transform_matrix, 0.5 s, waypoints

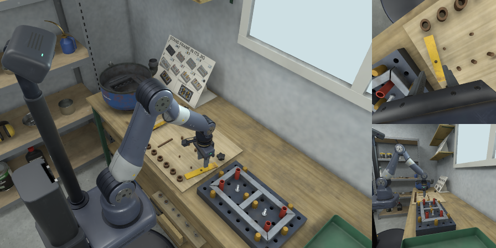R 473 -17 96, 0 -1 -100, 20 98 -1, 44. Base. Camera -157 -660 1169, 46 56 -68, 78 -63 1
matrix: -0.979 0.203 0.003 0.473 0.203 0.979 -0.006 -0.017 -0.004 -0.006 -1.000 0.096; gripper: 0.044
base: 0.000 0.000 0.000

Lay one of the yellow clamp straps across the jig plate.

matrix: -0.979 0.205 0.003 0.473 0.205 0.979 -0.001 -0.010 -0.003 0.000 -1.000 0.025
